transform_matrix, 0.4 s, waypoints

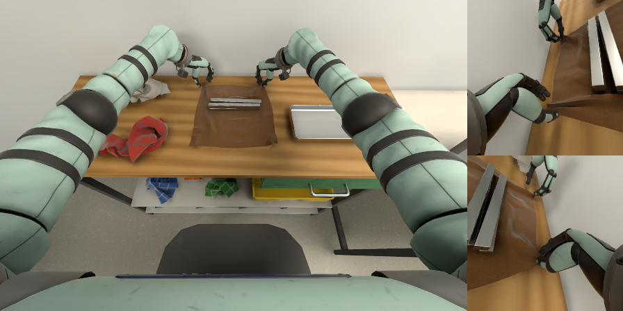R 690 -111 874, 2 2 -100, 64 77 2, 0, tips 14 35 103, 18 47 105, 4 48 104. L 688 108 884, 2 -2 -100, -64 76 -2, 30, tips 13 -18 104, 17 -60 105, 3 -61 105. Base. Head 0 55. Camera 127 0 1354, 47 0 -88, 0 -100 0
right matrix: -0.770 0.638 0.015 0.690 0.638 0.770 0.018 -0.111 0.000 0.023 -1.000 0.874; gripper: 0.000; thumb: 0.014 0.035 0.103; index: 0.018 0.047 0.105; middle: 0.004 0.048 0.104
left matrix: -0.764 -0.645 0.017 0.688 -0.645 0.764 -0.017 0.108 -0.002 -0.024 -1.000 0.884; gripper: 0.030; thumb: 0.013 -0.018 0.104; index: 0.017 -0.060 0.105; middle: 0.003 -0.061 0.105
base: 0.000 0.000 0.000
head: -0.002 0.960

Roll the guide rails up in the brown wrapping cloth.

right thumb: 0.014 0.043 0.100; index: 0.017 0.040 0.102; middle: 0.003 0.046 0.103
left matrix: -0.764 -0.645 0.017 0.689 -0.645 0.764 -0.016 0.108 -0.002 -0.023 -1.000 0.877; gripper: 0.029; thumb: 0.013 -0.018 0.105; middle: 0.003 -0.060 0.105
head: -0.004 0.960
